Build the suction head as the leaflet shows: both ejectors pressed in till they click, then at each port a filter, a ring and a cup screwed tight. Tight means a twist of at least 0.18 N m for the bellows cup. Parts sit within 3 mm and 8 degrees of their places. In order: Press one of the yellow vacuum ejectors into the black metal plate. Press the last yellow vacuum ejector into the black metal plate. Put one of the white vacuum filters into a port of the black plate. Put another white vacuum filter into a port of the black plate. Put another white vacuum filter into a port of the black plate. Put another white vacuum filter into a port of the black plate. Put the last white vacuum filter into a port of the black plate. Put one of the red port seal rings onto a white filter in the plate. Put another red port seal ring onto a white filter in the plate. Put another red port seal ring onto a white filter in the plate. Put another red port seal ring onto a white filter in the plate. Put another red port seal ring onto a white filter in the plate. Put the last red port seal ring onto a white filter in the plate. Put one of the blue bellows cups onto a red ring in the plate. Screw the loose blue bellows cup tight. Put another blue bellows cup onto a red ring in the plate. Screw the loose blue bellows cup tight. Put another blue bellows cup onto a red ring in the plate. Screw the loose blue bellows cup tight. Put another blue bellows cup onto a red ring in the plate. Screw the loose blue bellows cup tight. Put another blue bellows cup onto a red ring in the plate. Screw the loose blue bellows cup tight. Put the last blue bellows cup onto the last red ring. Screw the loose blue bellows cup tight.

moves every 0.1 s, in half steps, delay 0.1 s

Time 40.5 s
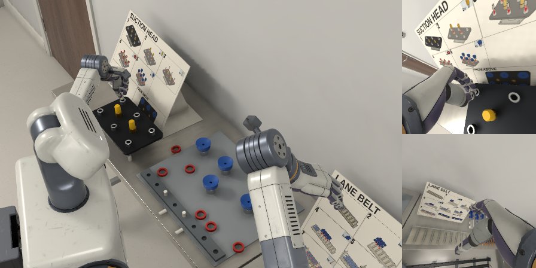C545 R543733433500600500596500529096t515488623i521606624m504606625r487607622l472604602e528728355 L415837641501600500466500406003t515463623i524445625m506445625r490458556l478458551e385800540

hold
L500502500504500500500
L498506498512500497500
L498508498512500495500t501492498r500499499
L498510498
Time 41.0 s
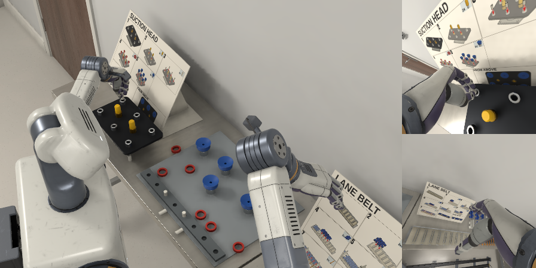C545 R543733433500600500596500529096t515488623i521606624m504606625r487607622l472604602e528728355 L415837641501600503466503406003t515463623i524445625m506445625r490458556l478458551e385802539

L500510500502500500500
L500514500
L502514500
L500512500
L500512500
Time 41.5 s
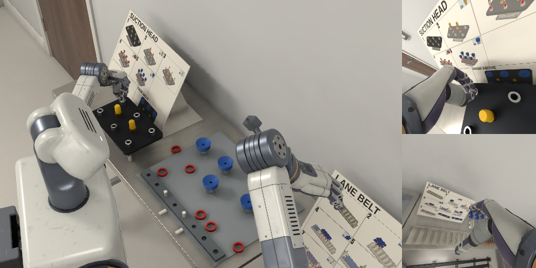C545 R543733433500600500596500529096t515488623i521606624m504606625r487607622l472604602e528728355 L415840641502600506466506406003t516463624i524445625m506445625r490457556l478458551e385803537

L500512500
L500510500
hold
hold
Lt501495499i499503499m500502499
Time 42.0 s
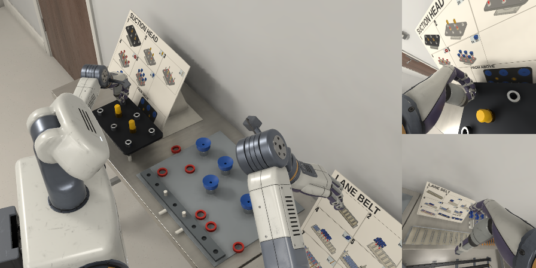C545 R543733432500600500596500529096t515488623i521606624m504606625r487607622l472604602e528728355 L415842641502600506466507406003t516463624i524445625m506446625r490457556l478458551e386804537

Lt499500500i500501500m500501500
L500502500t500502500i500498500m500498500
Lt500504500i500496500m500495500
Li500496500
Li500497500
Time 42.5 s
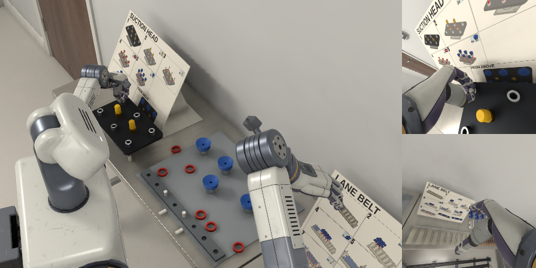C545 R543733433500600500596500529096t515488623i521606624m504606625r487607622l472604602e528728355 L415842641502600506466506406010t516467624i524441625m506443624r490457556l478458551e386804537

Lt500500499m500497501
Lt500499500
hold
Lm500498501
L500486498500502500500
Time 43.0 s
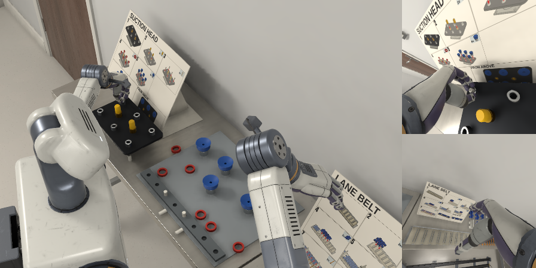C545 R543733432500600500596500529096t515488623i521606624m504606625r487607622l472604602e528728355 L415842641502600506466506406012t516467624i524440625m506441624r490457556l478458551e386804537

L502458496500506500500
L509436480500514500500t500502500i500498500m500497500r500501502l500501501
L523432449500522500500t499502500r500502506l501502505
L534448418498528502500r500501504l500502504
L543468400498532502500i499499500r500500505l501502506
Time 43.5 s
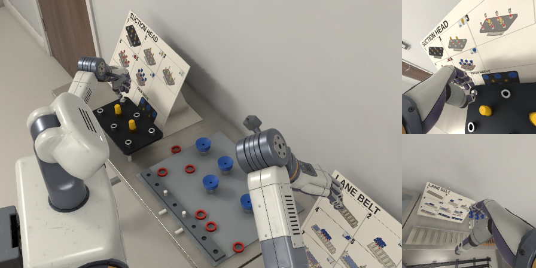C545 R543733433500600500596500529096t515488623i521606624m504606625r487607622l472604602e528728355 L418830634502600506455507411016t515468624i524438625m506437625r490459559l478460554e382803535

L547488393498534502500r500501505
L549500391496534500500r500501505l501500504
L549508391496532500500r500501503l500500502
L548512389496532500500r500500502
L549512391498532500500
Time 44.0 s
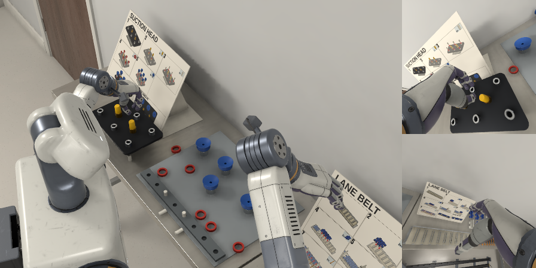C545 R543733433500600500596500529096t515488623i521606624m504606625r487607622l472604602e528728355 L431828604502600504430504429016t515469624i523438625m506437625r490460566l479461559e374809520

L549512391498534502500
L548514389496534502500
L549514391496534500500
L549514391496532500500
L549514391498532500500e494510460
